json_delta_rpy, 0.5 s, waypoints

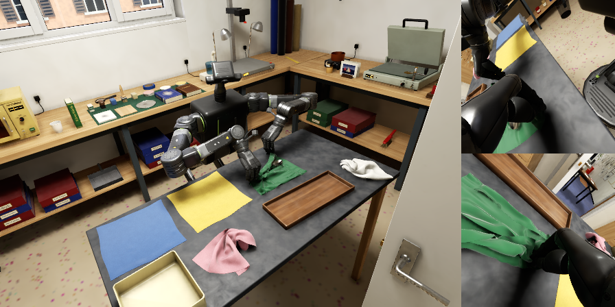R 460 -112 29, 0 0 -100, 100 -1 0, 0, tips 14 44 125, 22 51 126, 4 46 125, -13 47 122, -28 49 109. L 340 90 40, -1 0 -100, 0 100 0, 0, tips 12 -51 121, 21 -44 124, 1 -52 126, -12 -47 122, -28 -49 110. Base. Camera 1252 -754 823, -70 46 -54, 59 80 -8

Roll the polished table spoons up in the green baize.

{"right": {"position": {"x": -8.3, "y": -0.3, "z": 17.3}, "thumb": {"thumb_x": 5.7, "thumb_y": 37.6, "thumb_z": -19.4}, "index": {"index_x": -3.5, "index_y": -22.6, "index_z": -10.6}, "middle": {"middle_x": 1.0, "middle_y": -9.2, "middle_z": -5.4}, "ring": {"ring_x": 0.0, "ring_y": 0.5, "ring_z": 0.1}, "little": {"little_x": -0.1, "little_y": 0.2, "little_z": 0.0}}, "left": {"position": {"x": -0.1, "y": 0.0, "z": 0.0}, "thumb": {"thumb_x": 7.0, "thumb_y": -25.0, "thumb_z": -14.3}, "index": {"index_x": -2.9, "index_y": 15.6, "index_z": -8.3}, "middle": {"middle_x": 3.4, "middle_y": 11.8, "middle_z": -6.3}, "ring": {"ring_x": 0.0, "ring_y": -0.1, "ring_z": 0.1}, "little": {"little_x": 0.0, "little_y": -0.7, "little_z": -0.8}}, "base": {"forward": -0.1, "left": 0.0, "turn_left": 0.0}}
